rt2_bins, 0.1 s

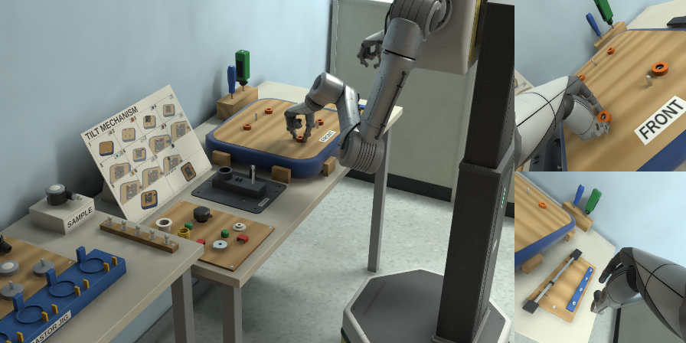R 424 -433 170, 0 0 -100, 100 1 0, 7, tips 17 34 123, 18 68 124, 7 47 80, -11 43 71. L 474 55 80, 0 0 -100, -99 16 0, 11, tips 15 -31 134, 16 -69 135, 7 -49 67, -11 -47 60. Base. Camera -458 1999 1116, 43 -77 -48, -87 -49 0

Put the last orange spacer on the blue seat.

0 128 128 128 128 128 128 237 128 128 128 128 128 128 128 128 128 128 128 128 128 128 128 128 128 128 255 129 132 129 128 124 129 128 128 128 128 128 128 128 128 128
